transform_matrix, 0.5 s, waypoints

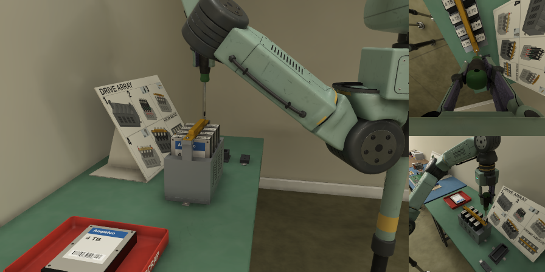R 596 -266 340, 1 -6 -100, 94 -35 3, 31. Base. Camera 406 682 385, 19 -95 -27, -98 -20 1
matrix: 0.350 0.937 0.007 0.596 0.936 -0.349 -0.056 -0.266 -0.050 0.027 -0.998 0.340; gripper: 0.031
base: 0.000 0.000 0.000

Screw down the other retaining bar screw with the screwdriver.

matrix: 0.348 0.938 0.007 0.594 0.936 -0.347 -0.056 -0.265 -0.051 0.026 -0.998 0.336; gripper: 0.001
